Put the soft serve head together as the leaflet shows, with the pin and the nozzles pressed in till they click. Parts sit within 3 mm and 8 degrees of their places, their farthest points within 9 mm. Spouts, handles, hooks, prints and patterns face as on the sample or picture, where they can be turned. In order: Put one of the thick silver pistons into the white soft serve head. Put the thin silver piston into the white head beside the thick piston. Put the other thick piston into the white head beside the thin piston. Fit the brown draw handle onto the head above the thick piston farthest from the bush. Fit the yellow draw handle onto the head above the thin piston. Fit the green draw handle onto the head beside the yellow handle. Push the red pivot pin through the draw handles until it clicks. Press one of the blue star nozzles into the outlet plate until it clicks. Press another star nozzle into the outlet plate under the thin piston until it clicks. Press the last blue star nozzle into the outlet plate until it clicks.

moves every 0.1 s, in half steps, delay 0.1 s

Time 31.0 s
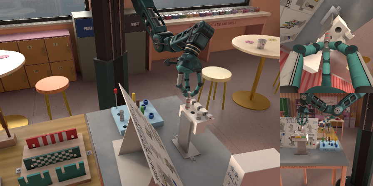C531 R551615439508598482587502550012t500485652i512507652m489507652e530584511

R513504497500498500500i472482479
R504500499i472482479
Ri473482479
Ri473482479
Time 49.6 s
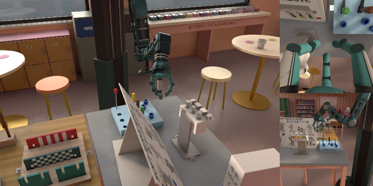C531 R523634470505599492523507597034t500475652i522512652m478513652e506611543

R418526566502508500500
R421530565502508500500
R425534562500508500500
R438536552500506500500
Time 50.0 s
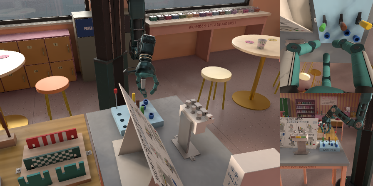C531 R506640483506599491528507596034t500475652i522512652m478513652e498615560

R452536543500506500500
R469530528500504500500
R482522517500504500500
R492512507
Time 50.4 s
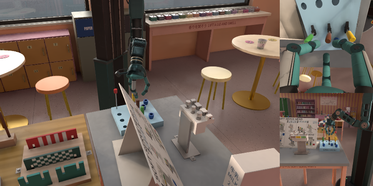C531 R497646491506599491531507595034t500475652i522512652m478513652e496616573

hold
R500500500
hold
R500502500
R500510500
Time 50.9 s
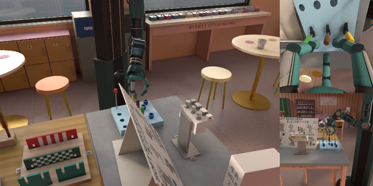C531 R496647492506599491532507595034t500475652i522512652m478513652e496615575

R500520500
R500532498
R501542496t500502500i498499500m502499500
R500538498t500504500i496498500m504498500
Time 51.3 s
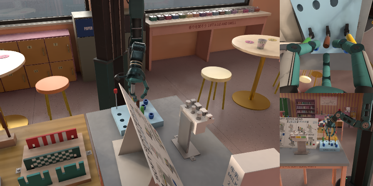C531 R496652492506599491532507595034t500475652i522512652m478513652e496615576

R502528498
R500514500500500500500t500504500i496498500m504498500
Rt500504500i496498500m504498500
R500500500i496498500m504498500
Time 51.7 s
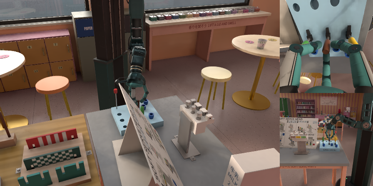C531 R497657491506599491532507595024t500480652i517510652m482510652e496615577

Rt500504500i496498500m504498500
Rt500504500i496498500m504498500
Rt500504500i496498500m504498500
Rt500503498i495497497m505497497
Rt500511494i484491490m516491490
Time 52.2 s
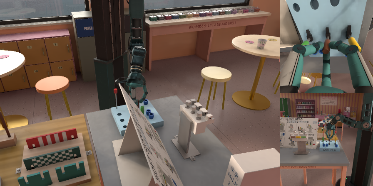C531 R497657491506599491532507595016t500484653i514508653m486508653e496615577

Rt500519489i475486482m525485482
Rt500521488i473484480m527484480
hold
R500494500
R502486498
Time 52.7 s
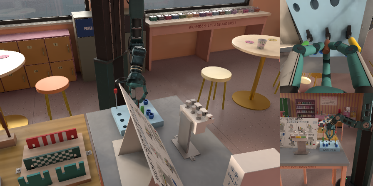C531 R497657491506599491532506595012t500486651i512507652m487507652e496615577

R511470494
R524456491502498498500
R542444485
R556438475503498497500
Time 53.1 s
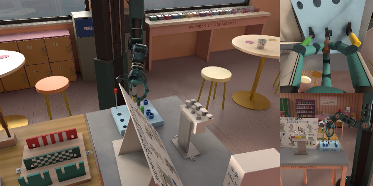C531 R499652490506599492531506595012t500486651i512507652m487507652e496615575

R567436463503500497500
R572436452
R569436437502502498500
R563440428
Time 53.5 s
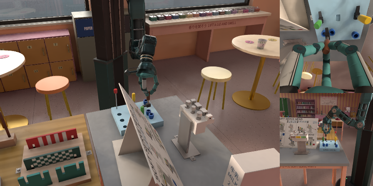C531 R512639484508599493531504595012t500486651i512507652m487507652e499615560

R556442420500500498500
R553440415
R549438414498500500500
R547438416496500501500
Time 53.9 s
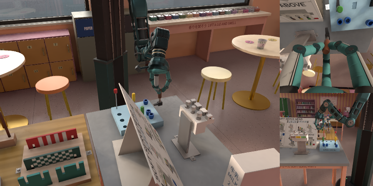C531 R524626468508599494532503595012t500486651i512507652m487507652e507609538

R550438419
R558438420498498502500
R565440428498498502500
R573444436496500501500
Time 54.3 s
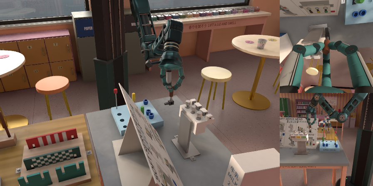C531 R534614451508599493531505595012t500486651i512507652m487507652e516598520

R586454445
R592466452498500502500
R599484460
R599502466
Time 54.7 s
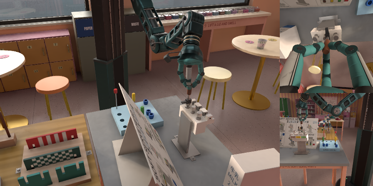C531 R551604439506599491531506595012t500486651i512507652m487507652e527584510

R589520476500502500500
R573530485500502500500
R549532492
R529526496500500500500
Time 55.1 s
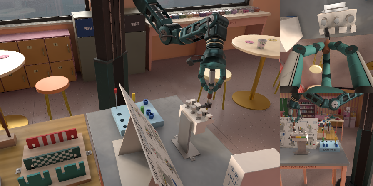C531 R569607433505600492532506595012t500486651i512507652m487507652e537573507

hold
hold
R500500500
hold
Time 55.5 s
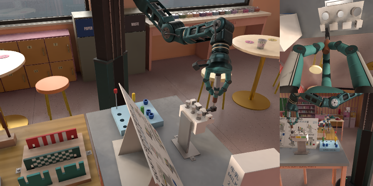C531 R573610433505600492532506595012t500486651i512507652m487507652e539571507

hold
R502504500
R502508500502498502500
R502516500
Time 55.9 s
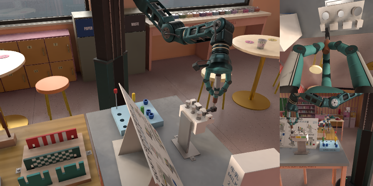C531 R573611433505600492532506595012t500486651i512507652m487507652e540571507

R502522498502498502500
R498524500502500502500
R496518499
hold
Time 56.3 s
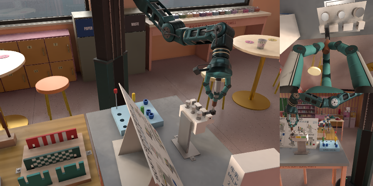C531 R573615433503600493531506595012t500486651i512507652m487507652e540570507

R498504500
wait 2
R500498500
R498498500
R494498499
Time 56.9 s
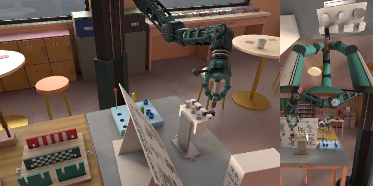C531 R573616432503600493531506595012t500486651i512507652m487507652e540571507

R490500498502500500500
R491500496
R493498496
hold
